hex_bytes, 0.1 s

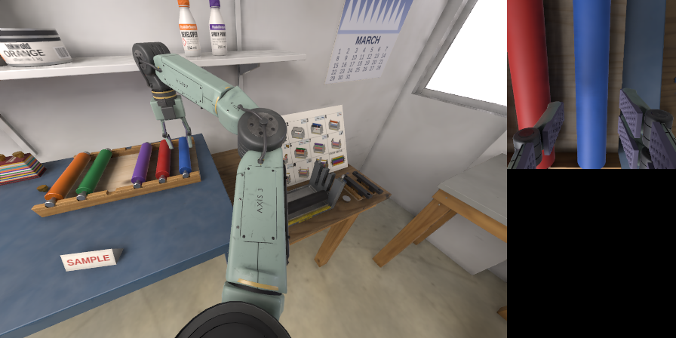R -258 303 517, 0 100 0, 94 0 33, 50. Base. Head -15 39. Camera 1355, 0 64 77, 100 0 0

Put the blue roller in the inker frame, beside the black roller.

800800800800800800952800800800800800
